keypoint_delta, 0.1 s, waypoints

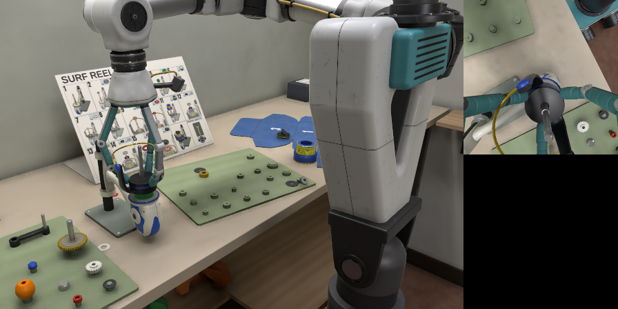R -169 346 708, 3 100 -1, -25 0 -97, 45, tips 0 -24 198, 28 17 199, -25 17 199. Camera 486, 0 39 92, 100 -1 0

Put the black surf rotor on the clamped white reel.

R500502500497501486504501514t501513497i470487490m529490491
